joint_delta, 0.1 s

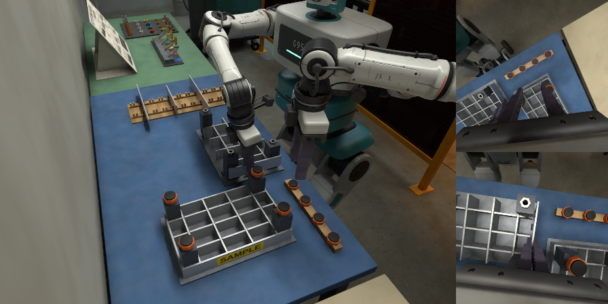R joints 100 -12 -104 67 -64 80 -97, 388 133 52, -17 3 -99, 14 99 0, 4. L joints 142 64 -125 115 115 -94 17, 375 312 192, -1 -1 -100, 47 88 -1, 48. Torso joints 305. Base. Camera 777 705 687, -37 -67 -64, -87 48 0

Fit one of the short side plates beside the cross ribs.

R497499498496499499498496 L501500500499501499500500 B500500500
